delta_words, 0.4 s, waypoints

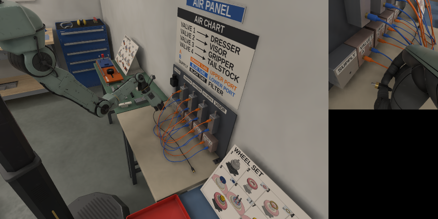R -11 821 1111, 34 90 29, 51 8 -86, 0, tips 22 42 128, 24 67 131, 8 54 76, -14 52 68. Base. Camera 889, 0 60 80, 100 -1 0

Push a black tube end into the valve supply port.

R right 35 down 26 away 4 cw 5 tipleft 1t501506497i501494496m500500500r500500500 B500500500
